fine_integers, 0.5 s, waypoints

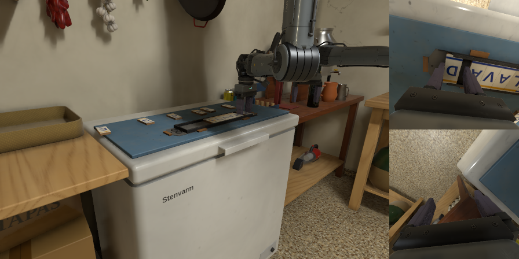R 463 -15 64, 0 0 -100, 0 100 0, 94. L 355 292 28, 0 0 -100, -65 76 0, 45. Base. Camera -629 492 271, 95 2 -31, 2 -100 0
46307,-1516,6404,0,-31412,-2,9400,35531,29230,2788,-10789,29492,-64,4514,0,0,0

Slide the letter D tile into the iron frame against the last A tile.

46276,-1485,6427,1,-31416,0,9400,34562,30381,2806,-10763,29536,65,4519,-13,-6,2
